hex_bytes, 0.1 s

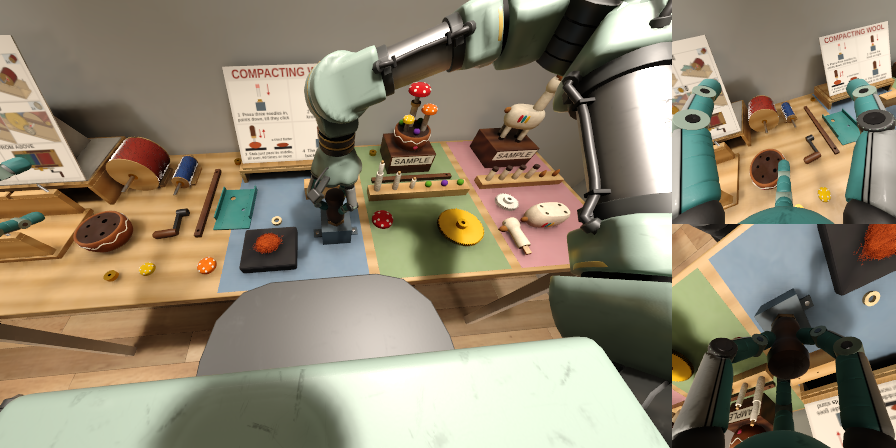R 2 383 326, 0 100 0, -61 0 79, 29, tips 0 -19 146, 22 12 146, -20 11 146. L -508 232 244, 16 20 97, 93 -35 -8, 142, tips 0 82 147, 71 -41 147, -71 -41 147. Base. Head -5 55. Camera 503, 0 82 57, 100 0 0

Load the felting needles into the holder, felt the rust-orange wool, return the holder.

8087FC8007FD814AB7E688007F18067FB80F7FC7FF812808800800800800800800000800800800800800800800800800800800800800800
